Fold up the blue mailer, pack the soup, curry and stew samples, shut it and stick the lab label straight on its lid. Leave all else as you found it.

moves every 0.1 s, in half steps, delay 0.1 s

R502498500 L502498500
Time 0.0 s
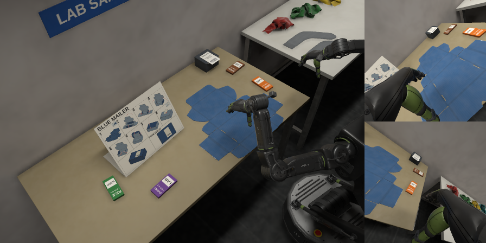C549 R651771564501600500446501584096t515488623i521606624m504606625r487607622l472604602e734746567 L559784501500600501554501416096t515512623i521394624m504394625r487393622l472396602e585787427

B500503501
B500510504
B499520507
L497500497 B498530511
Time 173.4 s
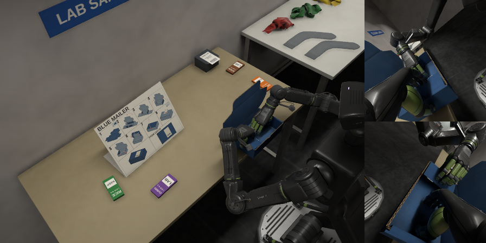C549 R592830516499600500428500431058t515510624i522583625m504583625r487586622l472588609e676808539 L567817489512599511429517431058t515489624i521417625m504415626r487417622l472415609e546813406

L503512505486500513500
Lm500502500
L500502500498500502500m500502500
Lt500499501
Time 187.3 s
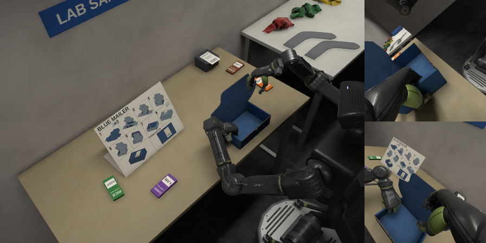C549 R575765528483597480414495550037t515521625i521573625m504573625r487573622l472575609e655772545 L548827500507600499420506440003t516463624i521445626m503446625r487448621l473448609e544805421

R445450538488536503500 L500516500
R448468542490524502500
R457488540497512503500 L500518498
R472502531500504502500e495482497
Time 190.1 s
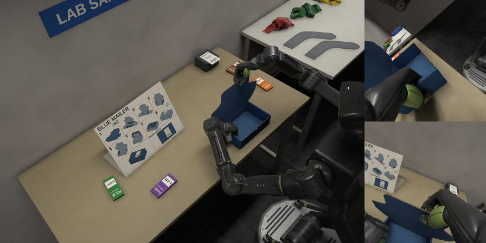C549 R558766541476594476432501573004t515538625i521559626m504554626r487553622l472557609e647767541 L548827500507600500420506441003t516463624i522445626m503446624r487448621l472449609e544805421

Ri500493499m500499499
Rt500510497i500496498m500498498r501497499l500496500
Rt502522492i500492496m500495497r501496498l500497500
Rt503532485i499488493m501492496r501495498
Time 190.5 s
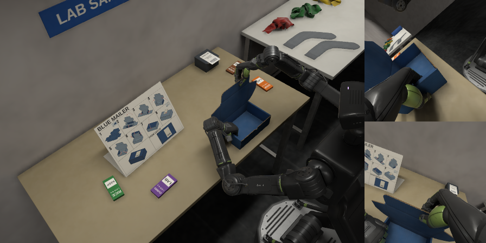C549 R558766541476594476432501573000t515538625i521553625m504553625r487553622l472553609e647767541 L548827500507600500420506441003t516463624i522445626m503446624r487448621l472449609e544805421

R503500497503500505500t504533484i499486494m501491496l501497499
R507500494510500510500i499487494
R510500490516502517500r501495498l502496499
R514502487521502522500
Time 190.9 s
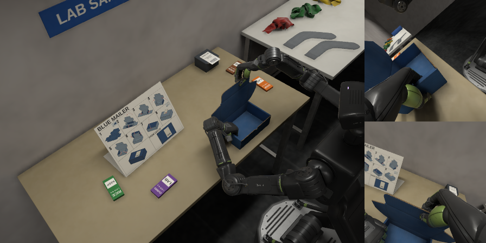C549 R559766540471594482431493572000t515540625i522552625m504552625r487552622l472552610e650771543 L548827500507600500420506441003t516463624i522445626m503446624r487448621l472449609e544805421

R514504487523502524500
R514504487523502524500
R513506485523502524500
R514508487525502523500
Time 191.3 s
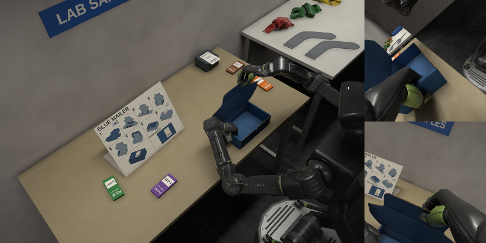C549 R561766538456590496434471570000t516540625i522553625m504552625r488552622l472552610e655776545 L548827500507600500420506440003t516463624i522445626m503446624r487448621l472449609e544805422

R512510487525502523500
R512512487523502524500i498484493l502496498e534534505
R510514490523500524500
R508516490524502526500
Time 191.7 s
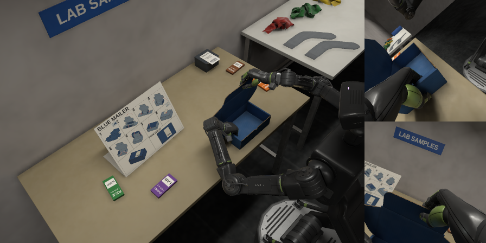C549 R564767535439578515443444560000t517541624i523554625m504552625r488552622l473553610e664785546 L548827500507600500420506440003t516463624i522445626m503446624r487448621l472449609e544805422

R508518490523502524500
R508522490523502524500i496483492
R506526490523502524500t501530485
R506532490523502524500
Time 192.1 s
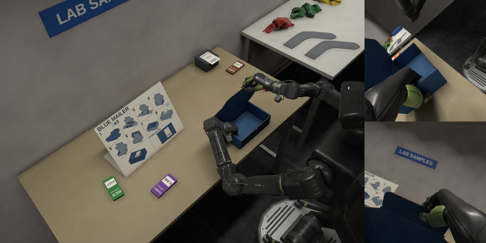C549 R566768533426561528455424547000t518541624i527554625m504552625r488551622l474553610e671795545 L548827500507600500420505440003t516463624i522445626m503446624r487448621l472449609e544805422

R504538491523502524500e531554481
R502544491523502524500i491482491e532556477
R499550494523502524500e531560471
R498552498523502522500
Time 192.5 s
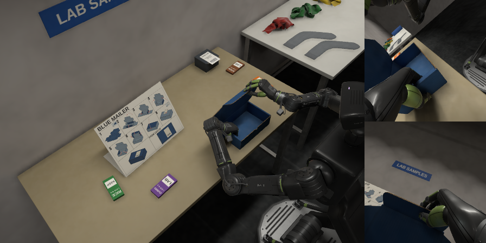C549 R568773531417539539471409531000t518541624i526553625m504553626r488553622l475553610e678806540 L548827500507600500420505440003t516463624i522445626m503446624r487448621l472449609e544805422

R496546501516500517500
R494536501511500512500
R494526501i495485493m501489495r501493497l501496498
hold
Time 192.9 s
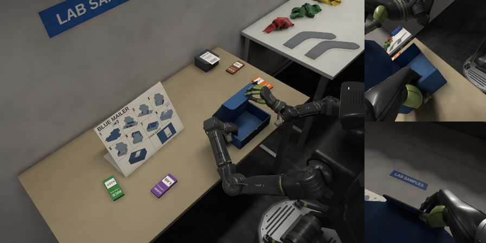C549 R569778530413523543483403517000t517540625i525552624m504554626r487555623l474552610e681813536 L548827500507600500420505440003t516463624i522445626m503446624r487448621l472449609e544805422

hold
R494516501t501524490i495488494m500492496r501494497l501497499
R494520501492500493500t500508498i498496499m500497499r500498499l500499500
R496522499488500492500t500499500i501501500m500501500r500501500l500501500
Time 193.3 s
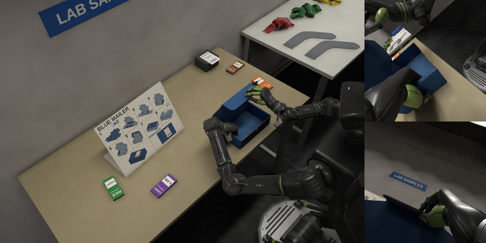C549 R569778530413523544483403517000t516540625i524552625m505554626r487555623l474553609e681813536 L548827500507600500420505440003t516463624i522445626m503446624r487448621l472449609e544805422

R495524497488498490500t500497500i502503500m500502500r500502500l500503500
R495524497487498488500t501496499i502504499m500503499r500503500l500504500
R497520495488500490500t500485499i501516500m500511499r500515500l499520499
R497518495487502488500t500481498i497520500m499517498r501513498l499522499
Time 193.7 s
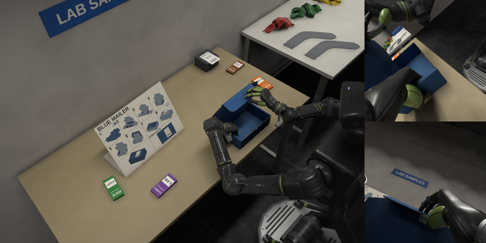C549 R569781529414531542478405524010t516535625i526557625m505562627r486563624l474558610e681813536 L548827500507600500420505440003t516463624i522445626m503446624r487448621l472449609e544805422

R495516497487502486500t499487500i497513501m499514497r501510497l500512499
R496514499488504484500t499496500i497504500m499508497r502506497l499504500
R497512497488506482500i498499500m499502498r502501497l499500500
R497514497486506483500i498498500r501498498l499500500
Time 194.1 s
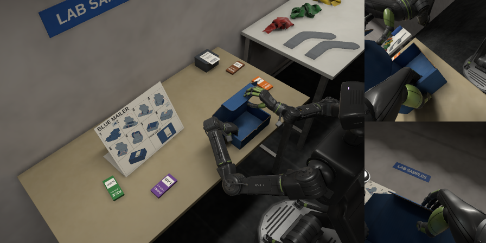C549 R570784528418540541471409531042t515519624i524574626m504578624r487579621l473575609e680812536 L548827500507600500420505440003t516463624i522445626m503446624r487448621l472449609e544805422

R496516499486508483500t500501500i497497500m499497500
R493518504487510478500m500495500r500495500e468488503
R491520506489512476500m500493501r500493501e464486502
R488524511491512479500m500491501r499495501e469492497
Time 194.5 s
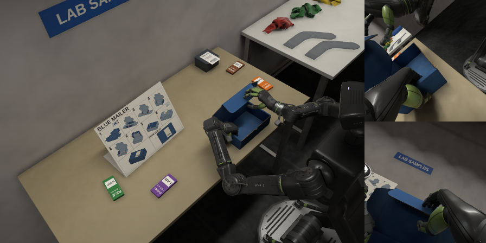C549 R569786527427555541461418541041t515521624i520572625m504581624r489579620l472575609e672810537 L548827500507600500420506440003t516463624i522445626m503446624r487448621l472449609e544805422

R483528514495510485500i501500500m500490500r499494501e474496495
R481526516498506492500i501501500m500490500r499497501
R483522518502502500500m500492500r500499501
R484518520505502505500
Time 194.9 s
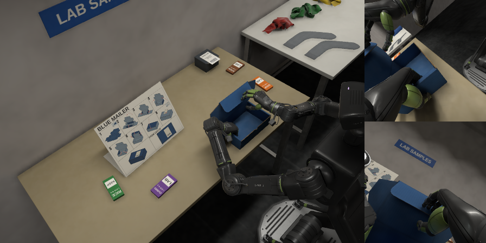C549 R567791530434561544458421545036t515521624i521572625m504572625r488572621l472575609e669810536 L548827500507600500420506440003t516463624i522445626m503446624r487448621l472449609e544805422

R485516517508500507500
R490510510505500503500
Rm501500500
R497504505m501501500
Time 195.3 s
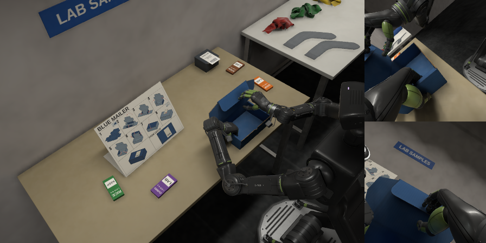C549 R565793532432556547461418542035t515521624i521573625m504569625r488573622l472575609e670811535 L548827500507600500420506440003t516463624i522445626m503446624r487448621l472449609e544805422

R497504503500500500500
Rm500502501
R500502500m500502501
R502498498498500498500m500503501
